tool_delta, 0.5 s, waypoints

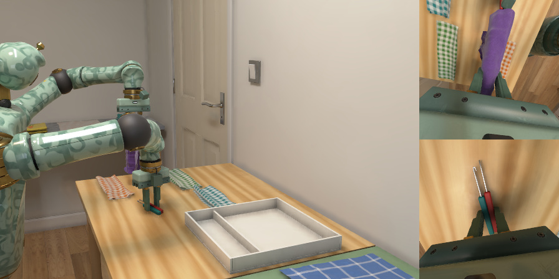R -189 507 1342, -1 100 0, 79 1 61, 24. L -273 309 1562, 1 99 -11, -92 -3 -40, 25. Base. Camera 521, 0 21 98, 100 1 0

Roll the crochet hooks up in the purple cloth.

R496497476500501501498 L500500500499500500498 B500500500
